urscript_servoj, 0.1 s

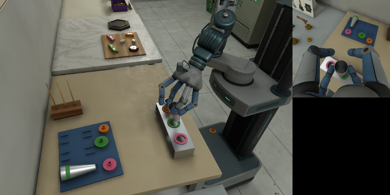R joints 57 -110 11 108 21 25 150, 531 187 198, 59 24 -77, -23 -87 -44, 60, tips 0 -39 156, 38 0 156, 0 40 157, -41 0 157. Torso joints 581. Base. Camera 816 672 735, -27 -70 -67, -94 34 2
servoj([0.9907, -1.9281, 0.1846, 1.8864, 0.3735, 0.4336, 2.6219])
rq_move(159)
set_thumb([0.000, -0.039, 0.156])
set_index([0.038, 0.000, 0.156])
set_middle([0.000, 0.040, 0.157])
set_ring([-0.041, 0.000, 0.157])
set_torso([0.581])
set_base([0.000, 0.000, 0.0000])

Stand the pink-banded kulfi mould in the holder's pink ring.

servoj([0.9947, -2.0364, 0.1412, 1.9389, 0.3847, 0.4642, 2.6643])
rq_move(164)
set_middle([0.000, 0.036, 0.156])
set_ring([-0.037, 0.000, 0.156])
